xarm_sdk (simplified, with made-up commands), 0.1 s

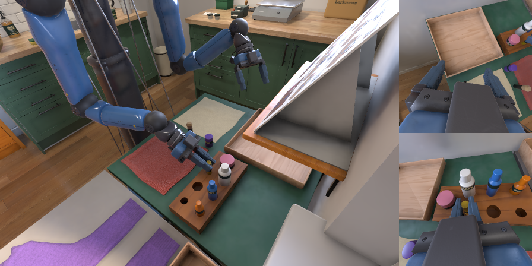R 516 -122 76, 84 14 -53, 17 -99 -1, 17. L 480 245 184, 56 -32 -76, -50 -87 0, 94. Base. Camera 781 -453 608, -49 55 -68, 79 61 -7
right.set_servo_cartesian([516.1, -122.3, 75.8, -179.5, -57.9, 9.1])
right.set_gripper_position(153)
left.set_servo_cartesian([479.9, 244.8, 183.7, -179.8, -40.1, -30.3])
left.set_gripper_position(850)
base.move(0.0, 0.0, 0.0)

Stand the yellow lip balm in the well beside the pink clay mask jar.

right.set_servo_cartesian([516.2, -122.3, 70.6, -179.4, -57.9, 9.1])
right.set_gripper_position(86)
left.set_servo_cartesian([479.9, 244.8, 183.5, -179.8, -40.1, -30.3])
